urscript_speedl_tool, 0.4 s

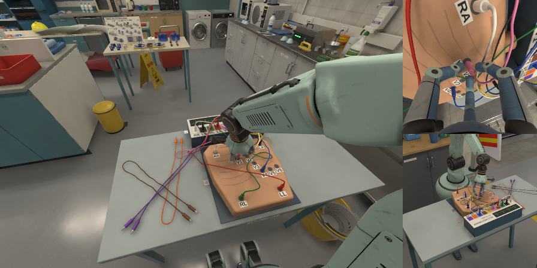R 153 488 366, 21 95 23, 60 -31 74, 24, tips 0 -20 147, 17 10 146, -17 10 147. Base. Head -13 46. Camera 587, 0 72 70, 100 0 0

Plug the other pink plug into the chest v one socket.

speedl(in_tool([0.000, 0.009, -0.011, 0.57, 0.05, 0.01]), a=5)
rq_move(212)
set_thumb([0.000, 0.000, 0.000])
set_index([0.000, 0.000, 0.000])
set_middle([0.000, 0.000, 0.000])
set_base([0.000, 0.000, 0.000])
set_head([0.00, 0.00])
